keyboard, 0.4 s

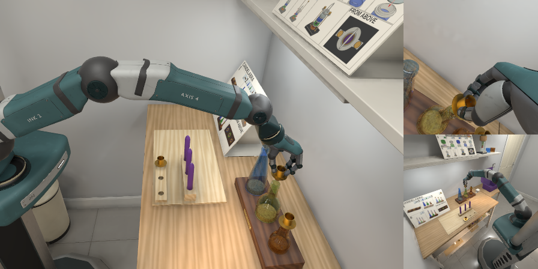R 269 556 612, 0 100 0, 100 0 6, 17, tips 15 30 124, 21 63 125, 3 63 125. Base. Camera 793, 4 59 81, 100 -7 0

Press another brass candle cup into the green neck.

> a1 f23 s3 x15
